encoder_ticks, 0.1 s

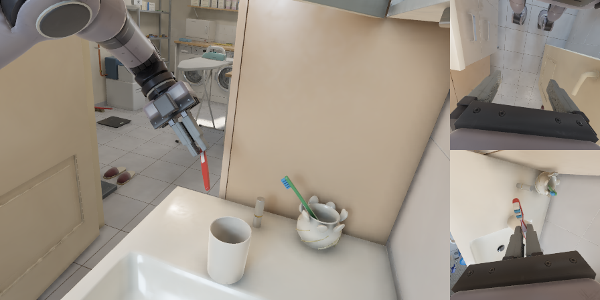R joints -27 134 14 100 -91 90 11, 404 -535 189, -9 -69 -72, 29 -71 64, 11. L joints 140 0 -97 72 139 -99 73, 340 -35 339, 0 0 -100, 0 100 0, 94. Torso joints 381. Camera -85 -742 427, 87 27 -41, 34 -94 10
1745,3569,2207,3187,1010,3074,2178,11,3637,2048,943,2867,3635,920,2878,94,381

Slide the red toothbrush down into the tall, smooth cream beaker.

1778,3563,2188,3200,979,3119,2395,0,3637,2048,942,2867,3635,921,2878,94,382
